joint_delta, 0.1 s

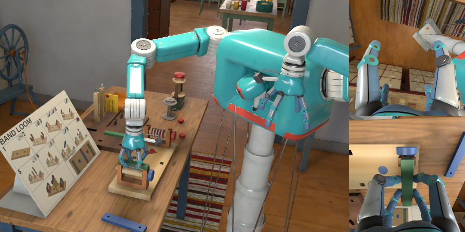R joints 78 38 -89 75 90 -68 66, 529 -166 117, 2 1 -100, 97 -23 2, 33, tips 0 -23 121, 24 0 121, 0 24 121, -22 0 121. L joints 96 75 -60 118 -62 103 -21, 349 270 434, 0 0 -100, 0 -100 0, 126, tips 0 73 123, 73 0 123, 0 -73 123, -73 0 123. Torso joints 546. Base. Camera 1258 755 915, -63 -63 -46, -73 68 6

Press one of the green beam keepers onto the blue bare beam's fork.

R500501500502500500501503t500499500i501500500m500502499r499500500 L500500500501500500500500 B500500500
